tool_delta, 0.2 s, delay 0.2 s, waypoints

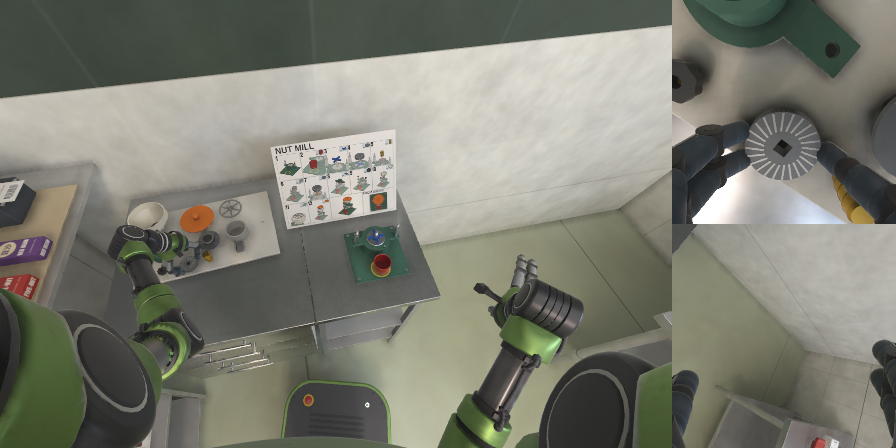R 414 671 257, 42 62 66, 33 -78 52, 126, tips 0 -75 146, 12 74 147, -12 74 147. L -491 888 424, 0 100 -1, 66 0 75, 48, tips 0 33 145, 12 -33 147, -12 -32 147. Base. Camera 918, 0 84 55, 100 0 0

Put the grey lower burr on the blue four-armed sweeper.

R499500500t500500500i500500500m500500500 L500500476500500501485t500490498i500509499m500507499 B500500500
